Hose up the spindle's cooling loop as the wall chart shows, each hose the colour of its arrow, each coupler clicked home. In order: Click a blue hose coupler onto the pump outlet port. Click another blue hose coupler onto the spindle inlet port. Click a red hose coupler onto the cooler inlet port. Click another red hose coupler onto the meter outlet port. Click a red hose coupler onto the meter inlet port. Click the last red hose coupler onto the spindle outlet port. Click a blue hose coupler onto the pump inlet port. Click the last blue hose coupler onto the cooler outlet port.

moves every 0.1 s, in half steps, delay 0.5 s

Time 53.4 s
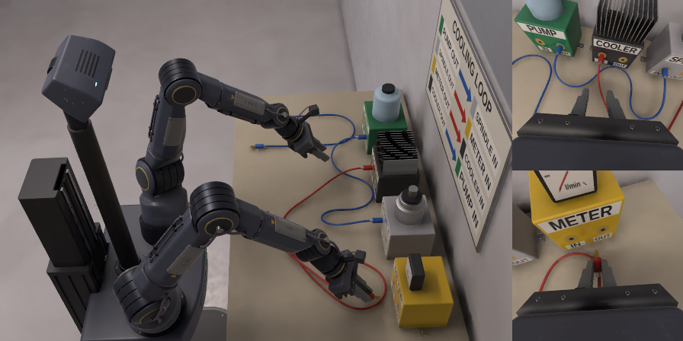C546 R553835454562577488482500402014e465733445 L534816567564576509514500401032e441721538

hold
hold
hold
R498500499
hold
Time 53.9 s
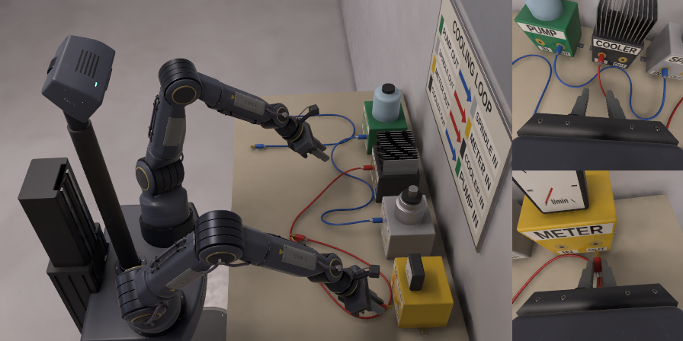C546 R560836447563578500499500400014e468736430 L534816567564576509514500401032e441721539

R498502499
hold
hold
hold
R504496501500498500500
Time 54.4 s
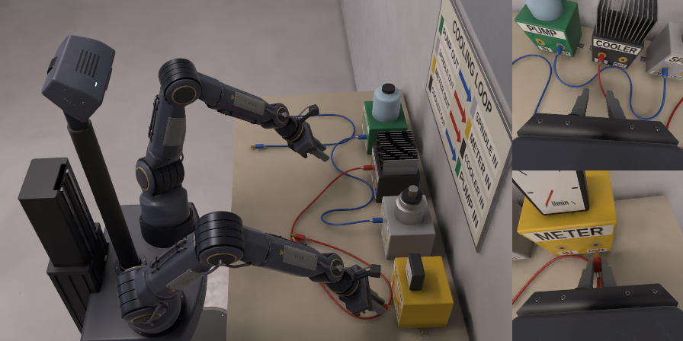C546 R560836447563578499499500400014e468736430 L534816567564576509514500401032e441721538

R512496501
R514498501
R517498500
R517498500500500500500
R516498499
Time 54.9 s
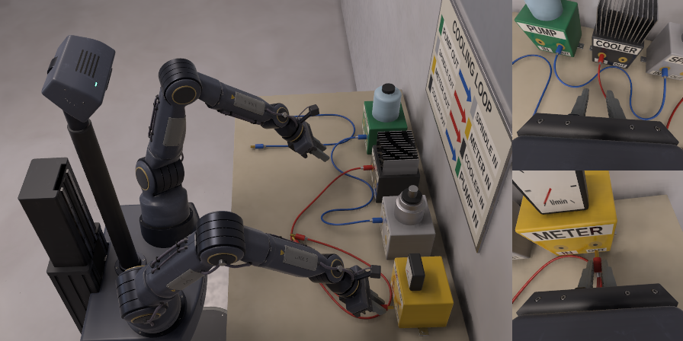C546 R560836447563578499499500400014e468737430 L534816567564576509514500401032e441721538

R516498499
R518500499
R517500498
R517500498
R521500498
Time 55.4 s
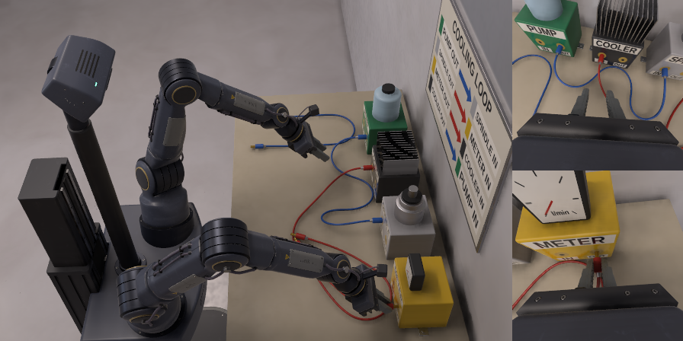C546 R564836447563578500500500400014e471739428 L534816567564576509514500401032e441721538

R521500498
R518500499
R520498497
R521498498
hold
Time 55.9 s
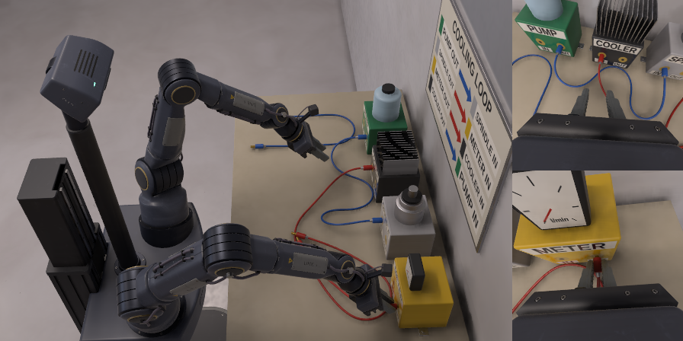C546 R566836447562578500500500400014e472741426 L534816567564576509514500401032e441721538

R511498498
R501498498
R498498499
R496498499
hold
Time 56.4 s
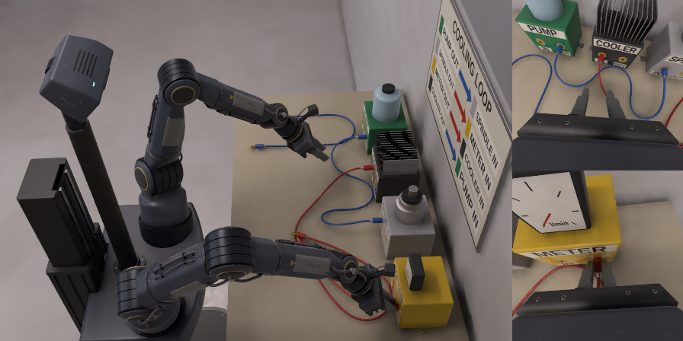C546 R567836447561579500500500400014e473742425 L534816567564576509514500401032e441721538

hold
hold
hold
R496498499500500500518
hold
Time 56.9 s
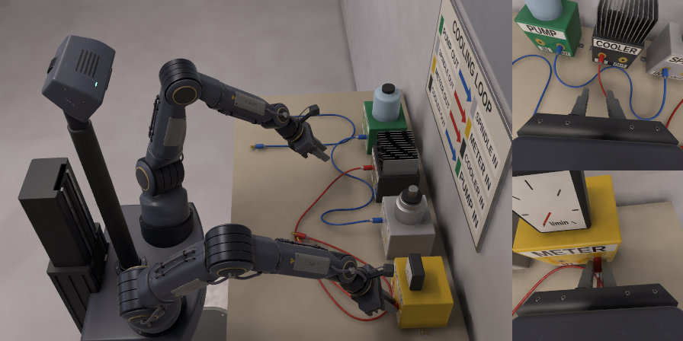C546 R567836447562578500500500400014e473741426 L534816567564576509514500401032e441721538

hold
hold
hold
hold
R487488500
R464470501
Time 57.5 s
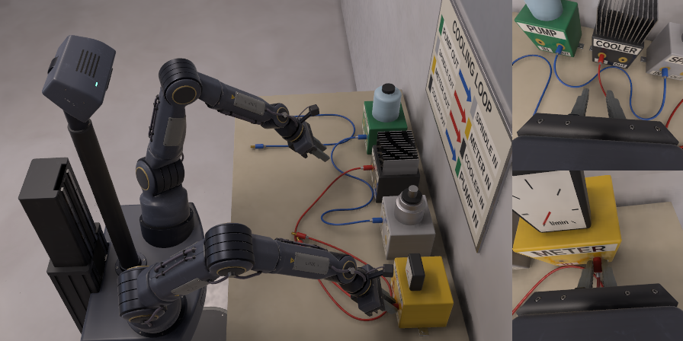C546 R567836447563578500500500400023e472741427 L534816567564576509514500401032e441721539

R448456503502506501500
R438456509504516505497
R445464516504526508500
R456476519504532511500
R463484520508536513500
R466488519508538513500
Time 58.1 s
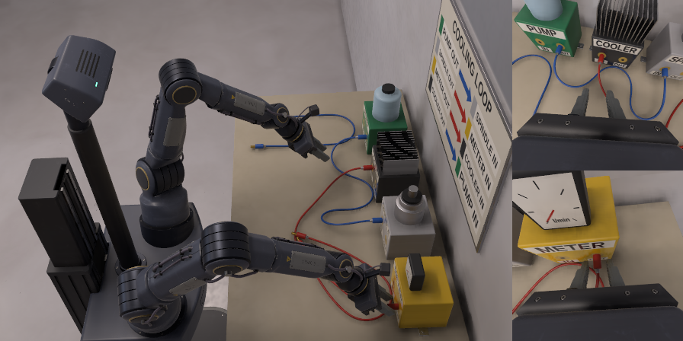C546 R564833447563578500500500400032e469738426 L534816567564576509514500401032e441721538

R466488519506538512500
R464488521506538512500
R464486521508536513500
R466486522506536512500
R466488522506538512500
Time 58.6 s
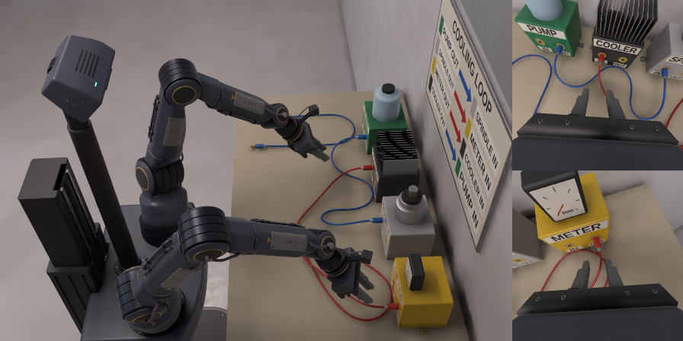C546 R551825451556582490477504403029e461731430 L534816567564576509514500401032e441721538

R467490520507538510500
R467490520506538509500
R469490522506538509500
R470492523504538508500
R473492522505538506500
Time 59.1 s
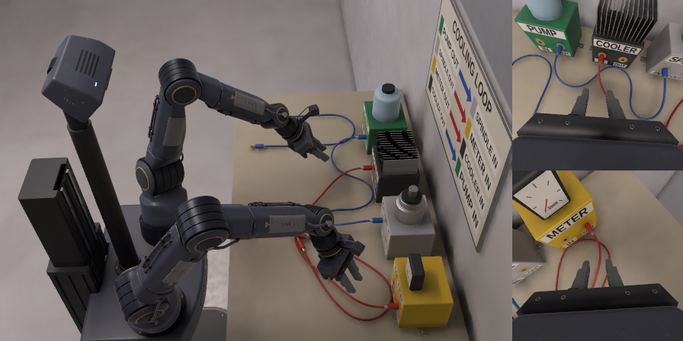C546 R543822456541589479446505416029e460730435 L534816567564576509514500401032e441721538

R473492522505538506500
R475494524504538505500e504504531
R475494524502538504500
R476496525502538504500
R478496523503538502500
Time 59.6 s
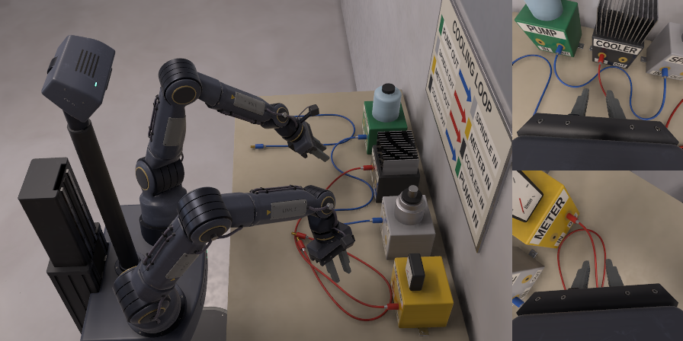C546 R535820462525593472420503440029e461730441 L534816567564576509514500401032e441721538

R480498523503540502500
R480498523502540501500
R482498524500540503500
R482500524500540500500
R484500525500540500500
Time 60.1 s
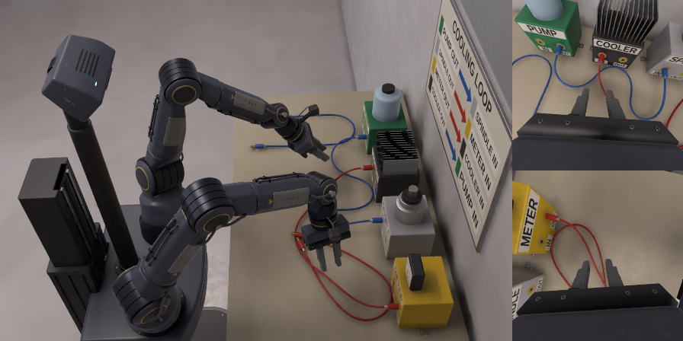C546 R529818468511594469405501470029e462731448 L534816567564576509514500401032e441721539

R484500525500540500500
R484500525499538502500
R484502525499538502500
R485502524499538502500
R485502524499540502500
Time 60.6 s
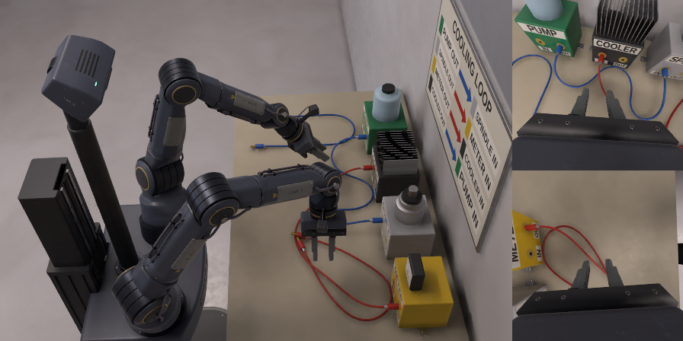C546 R524818474498595468400500506029e464733454 L534816567564576509514500401032e441721539

R486504525499540502500
R489504524498538503500
R490504523499538504500
R489506524498540506500
R492508524498538506500
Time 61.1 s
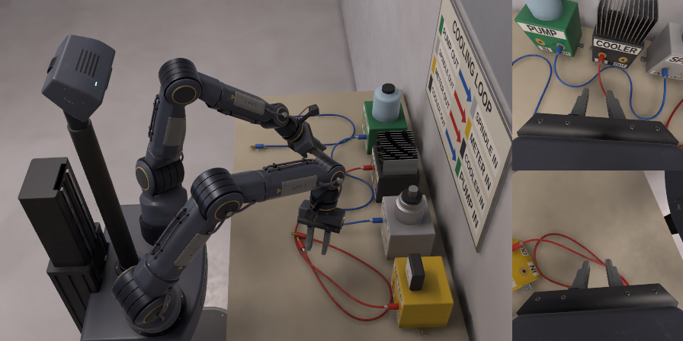C546 R521819481486594470408499540029e466736460 L534816567564576509514500401032e441721539

R494508525497538508500
R494508525498538509500
R494508525498538509500
R495510526497538510500
R498512526497538510500
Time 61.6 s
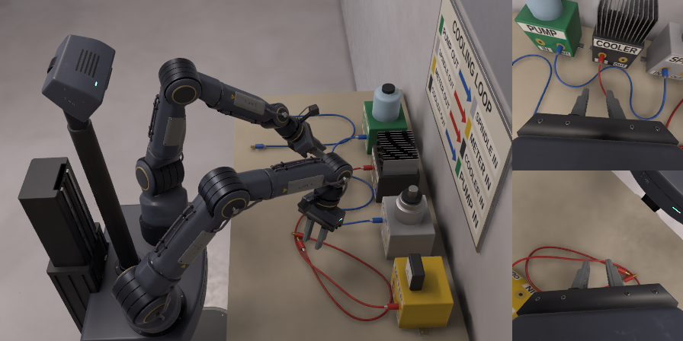C546 R518820487474593476428498570029e469741464 L534816567564576509514500401032e441721539

R499512524496538512500
R499512524498536513500
R501514526498536513500
R502514527499536514500
R502514527499538514500
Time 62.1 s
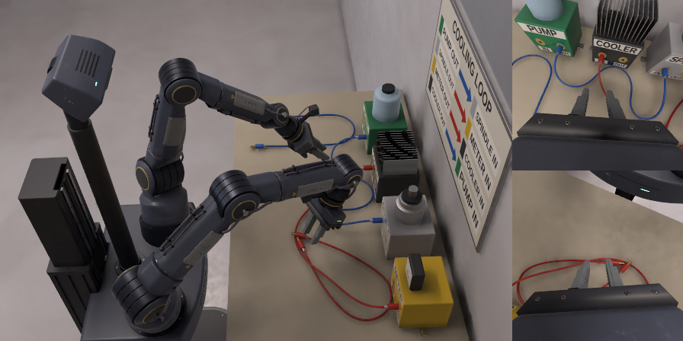C546 R517822494460590484456496590029e474748468 L534816567564576509514500401032e441720539

R502514527499536514500
R504514525498536513500
R505514526498536513500
R504512525498534513500
R503510522498530513500
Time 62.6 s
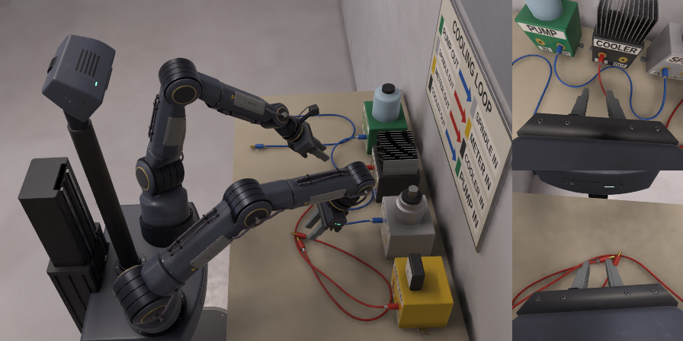C546 R518826502446584497488495599029e481757469 L534816567564576509514500401032e441720539

R502506517500524510500
R500506510501516506500
hold
hold
R498498499500500500500
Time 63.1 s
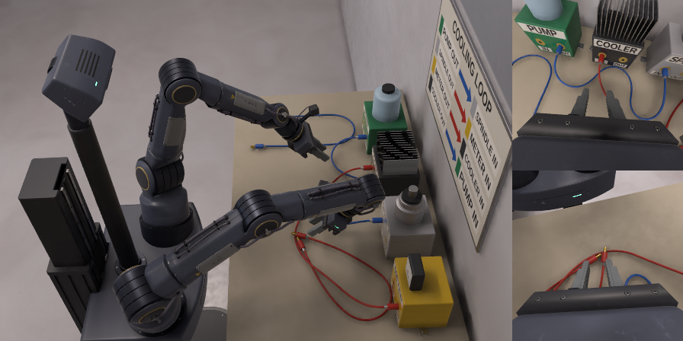C546 R519830509438577514521498598029e486766469 L534816567564576509514500401032e441720539

R498498499
hold
hold
hold
hold
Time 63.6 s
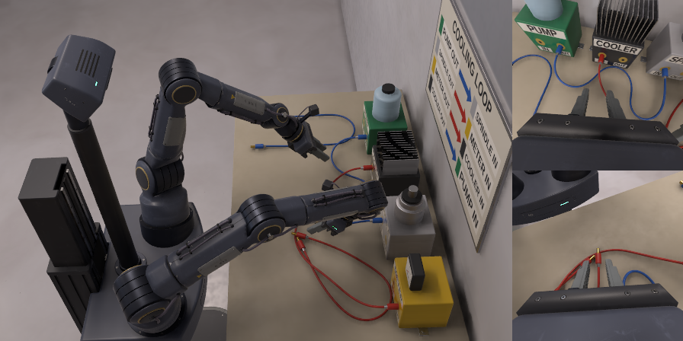C546 R519831511436574522532500595029e487768468 L534816567564576509514500401032e441720539

R497498498
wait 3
R496520502501504498493
R493542502501508498500
R493556502500508500500
R494552501
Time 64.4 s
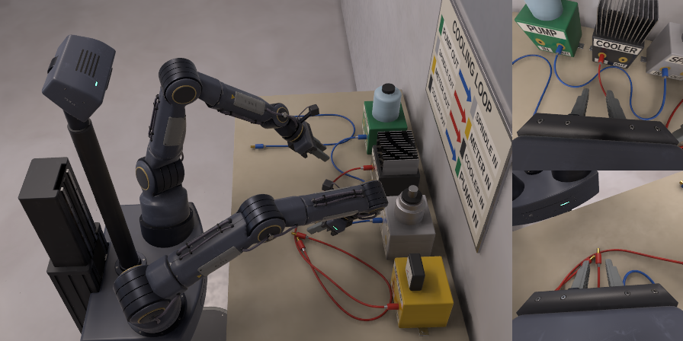C546 R519831511436574522532500595029e487768468 L534816567564576509514500401032e441720539

R488542503
R478530506e494498511
R470516510
R470506510
R481500506
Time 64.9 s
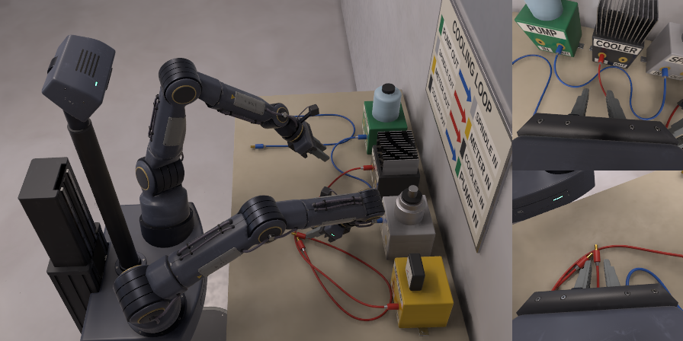C546 R519840512437574524536500593022e488769467 L534816567564576509514500401032e441720539

hold
hold
R496502499500500500478
hold
hold
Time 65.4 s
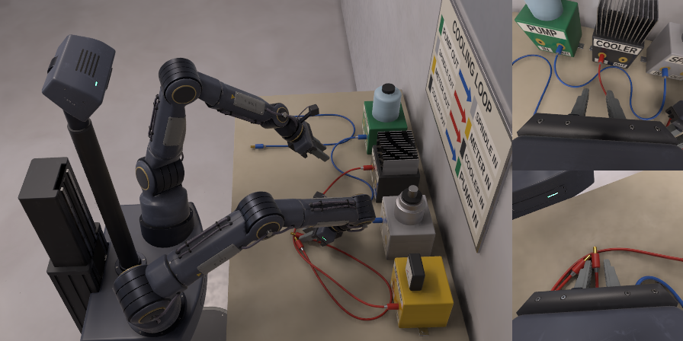C546 R514845514437574524536500593022e487768469 L534816567564576509514500401032e441720539

hold
hold
hold
R502470497
R509444494500504500500
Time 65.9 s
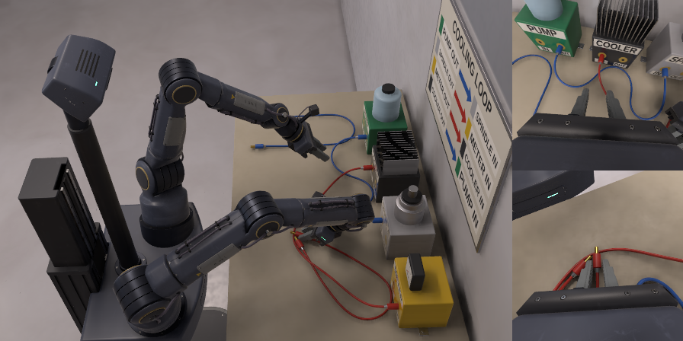C546 R513846514437574524536500593015e486767469 L534816567564576509514500401032e441720539

R514442488501518498500
R514460481500530500500
R516476479500538500500
R514484481500538500500
R514488481500540500500
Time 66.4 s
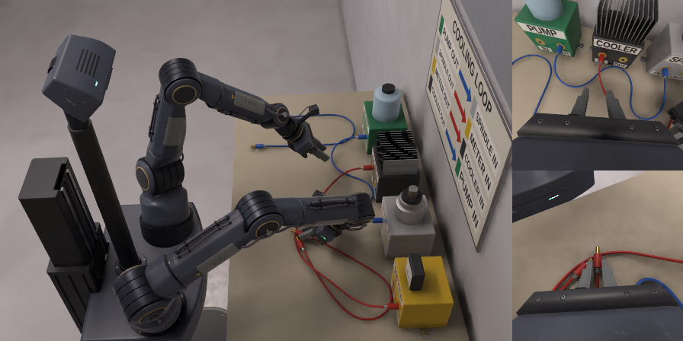C546 R514842514437574525537500593015e486767469 L534816567564576509514500401032e441721539

R514490481500540500500
R516490479501540498500
R514488478501540498500
R514490478500538500500
R516490479500540500500
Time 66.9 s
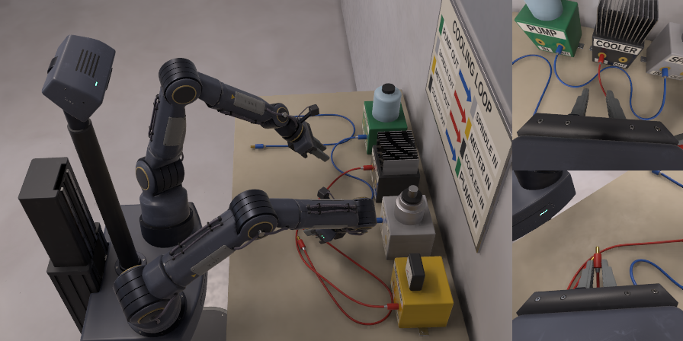C546 R518834510447574541561500579015e483757461 L534816567564576509514500401032e441720539

R516492479500538500500e479474484
R517492478498538499500
R517494478498540499500
R516494479500540500500
R515494476500538500500
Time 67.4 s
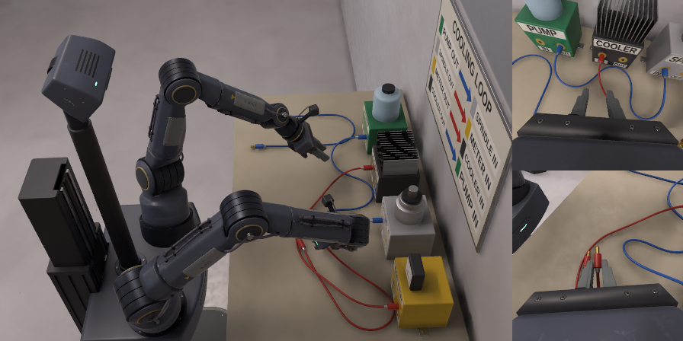C546 R522832505465574557585500552015e479748453 L534816567564576509514500401032e441720539

R516494475500540500500
R515494476500540500500
R515496476500540500500
R516496475498540499500
R516496475498538499500
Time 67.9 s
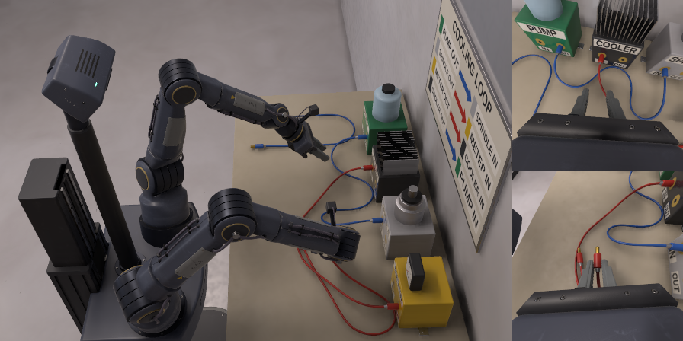C546 R527831499487574566598500520015e473741448 L534816567564576509514500401032e441721538

R516496475500538500500
R516498475500540500500
R516498475500540500500
R515498474500538500500
R514500471500538500500
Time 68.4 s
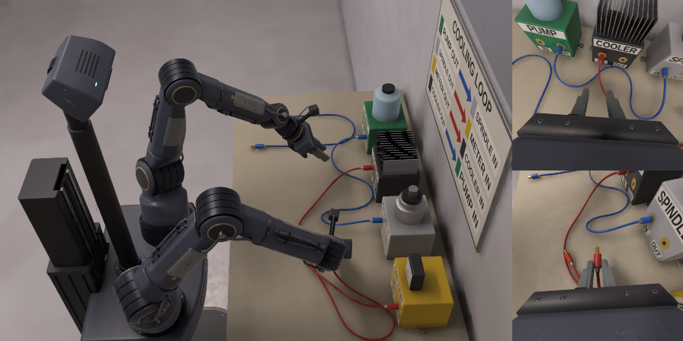C546 R532830493511575566599500484015e467735445 L534816567564576509514500401032e441721538

R514500471498540499500
R516500472498540499500e486490509
R515500474500538500500
R513502472500540500500
R513500470500540500500
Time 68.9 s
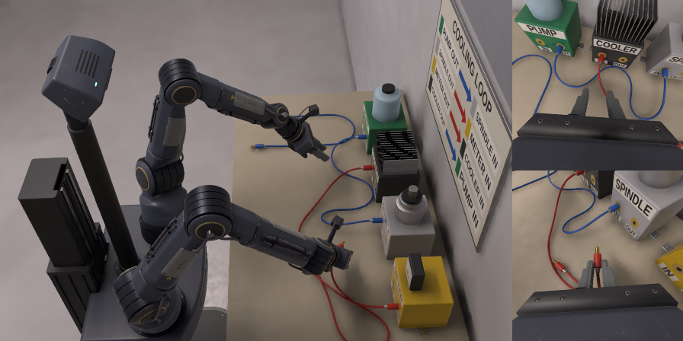C546 R536829487532575558587500451014e462731443 L534816567564576509514500401032e441721538

R513502470500540500500
R514502471500540500500
R512504471500540500500
R511506468499540502500
R511506468497538500500e513508470
